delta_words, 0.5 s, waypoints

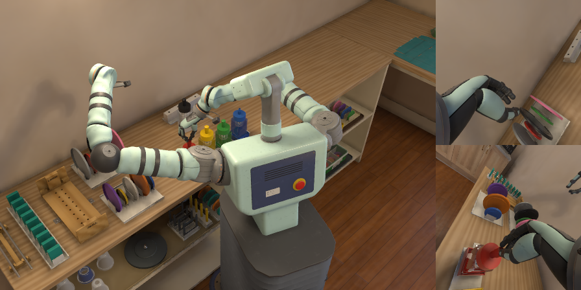R -113 1195 1331, 0 100 0, -98 0 -21, 2, tips 13 33 104, 20 47 106, 5 47 105. L -407 1020 1327, 0 100 0, 49 0 -87, 16, tips 13 -25 104, 20 -54 105, 5 -54 105. Base. Camera 1361, 0 68 73, 100 0 0

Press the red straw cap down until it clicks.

R right 1 down 15 tipaway 0 open 1t500499500i500500500m500501500 L right 0 open 1t500500500i500500500m500500500 B500500500
